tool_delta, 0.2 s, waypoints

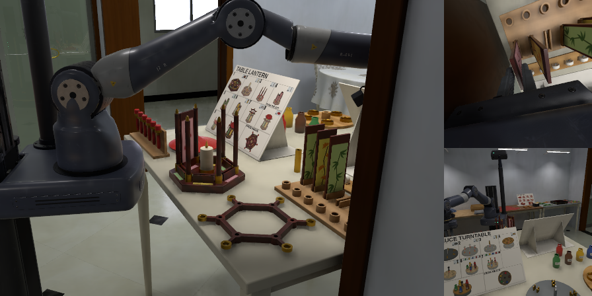R 369 308 826, 0 100 -1, -43 0 90, 17. Base. Camera 483, 0 33 94, 100 -1 0

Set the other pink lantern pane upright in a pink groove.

R500500499500500500483 B500500500
